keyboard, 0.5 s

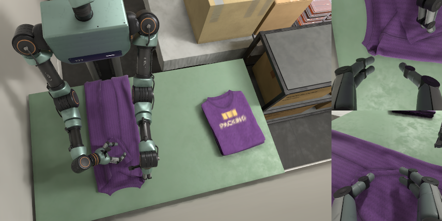R -146 1317 230, 64 65 40, 59 -8 -81, 54, tips 0 -36 145, 12 35 146, -12 35 146. L -9 1277 133, -8 100 -4, -23 3 97, 54, tips 0 36 145, 12 -35 147, -12 -35 147. Base. Camera 1364, 7 94 33, 100 -8 0

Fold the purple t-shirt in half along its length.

R> d2 r18 s3 i1 l1
